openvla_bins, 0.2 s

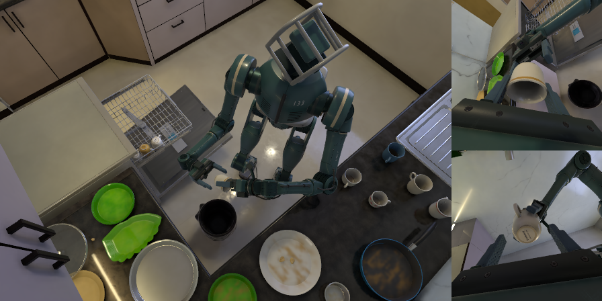R -39 121 1251, 72 32 -61, 64 -65 41, 88. L -6 141 1227, -81 -1 59, 58 14 80, 66. Base. Camera 2158, 0 -43 -90

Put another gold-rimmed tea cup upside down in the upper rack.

139 133 119 128 128 128 205 128 128 128 128 128 128 130 128 128 128
